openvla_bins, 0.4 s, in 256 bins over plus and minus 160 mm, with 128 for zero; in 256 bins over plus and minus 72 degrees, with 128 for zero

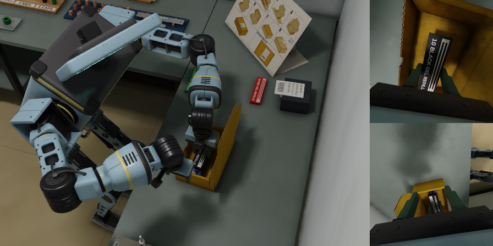R -21 168 1435, 12 43 90, -93 -28 26, 62. L 65 107 1623, 3 60 80, 93 28 -25, 43. Base. Camera 2229, -4 -60 -80

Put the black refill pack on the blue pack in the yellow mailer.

128 128 128 128 128 128 143 129 145 151 128 128 128 91 128 128 128
